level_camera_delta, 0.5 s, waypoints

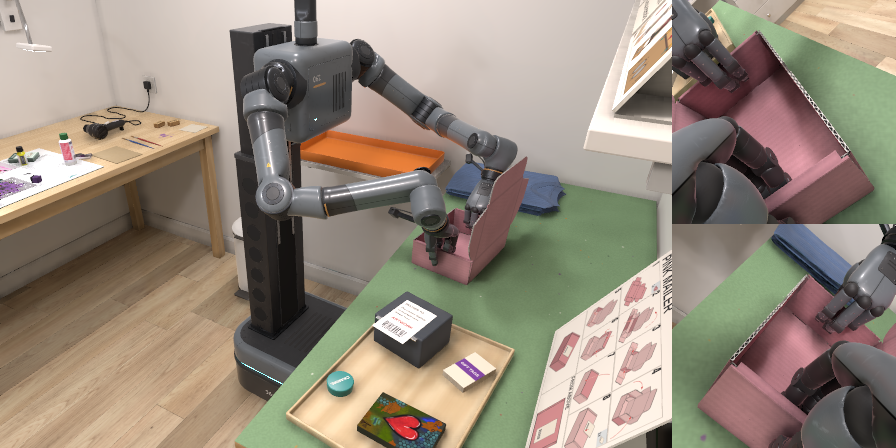R 259 699 1081, 1 100 -1, 61 0 80, 4, tips 15 38 123, 25 59 122, 6 58 122, -14 43 56. L 401 701 1258, 9 99 9, 58 -13 80, 4, tips 15 -33 122, 24 -52 121, 6 -54 119, -14 -43 56. Base. Camera 741, 0 49 87, 100 -1 0

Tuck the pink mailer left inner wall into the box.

R499512500503500502496t507532484i499493498m500490495r500499500 L502500500485502512496t505471487i499506498m500504499r500500501 B500500499
